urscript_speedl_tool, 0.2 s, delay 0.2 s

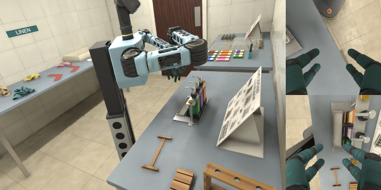R 150 410 1048, 1 100 -1, 87 -1 -50, 40, tips 19 -28 131, 19 28 131, -19 28 131, -19 -28 131. L 147 565 1290, 0 100 0, -53 0 85, 57, tips 19 37 131, 19 -36 131, -19 -37 131, -19 37 131. Base. Camera 686, -8 46 89, 99 17 0

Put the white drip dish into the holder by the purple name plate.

speedl(in_tool([-0.002, 0.001, 0.000, 0.00, 0.00, 0.00]), a=5) # right
rq_move(163) # right
set_thumb([0.000, 0.000, 0.000]) # right
set_index([0.000, 0.000, 0.000]) # right
set_middle([0.000, 0.000, 0.000]) # right
set_ring([0.000, 0.000, 0.000]) # right
speedl(in_tool([0.002, -0.001, -0.001, 0.00, 0.00, 0.00]), a=5) # left
rq_move(125) # left
set_thumb([0.000, 0.000, 0.000]) # left
set_index([0.000, 0.000, 0.000]) # left
set_middle([0.000, 0.000, 0.000]) # left
set_ring([0.000, 0.000, 0.000]) # left
set_base([0.000, 0.000, 0.00])
